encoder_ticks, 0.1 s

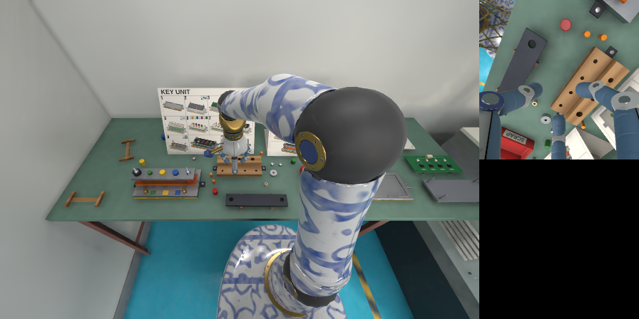R joints -27 11 -1 113 -1 57 24, 410 168 155, 0 -1 -100, 100 4 0, 47, tips 0 -32 146, 27 16 146, -28 16 146. Torso joints 521. Base. Camera 15 152 688, 61 0 -79, 0 -100 0
1743,2170,2038,3331,2042,2693,2322,47,0,-32,146,27,16,146,-28,16,146,521,0,0,2048

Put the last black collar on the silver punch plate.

1779,2159,2024,3350,2044,2683,2248,47,0,-31,146,27,15,146,-27,15,146,521,0,0,2048
